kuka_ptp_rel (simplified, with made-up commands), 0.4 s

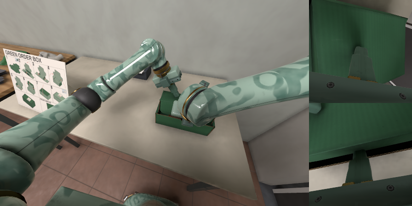R joints 122 19 -110 127 97 -97 145, 465 -56 116, 49 -4 -87, -8 -100 0, 0. L joints 80 15 -52 84 116 -109 88, 565 -9 137, -4 -54 -84, -7 -84 54, 0. Torso joints 214. Base. Head 12 48. Camera 199 17 465, 65 14 -74, 21 -98 0

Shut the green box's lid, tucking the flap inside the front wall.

R: PTP_REL {A1 -0.16, A2 -0.15, A3 -0.15, A4 0.06, A5 -0.23, A6 -0.01, A7 0.28}
R: GRIP(0.1)
L: PTP_REL {A1 -0.33, A2 0.16, A3 -0.03, A4 0.37, A5 -0.23, A6 0.19, A7 -0.03}
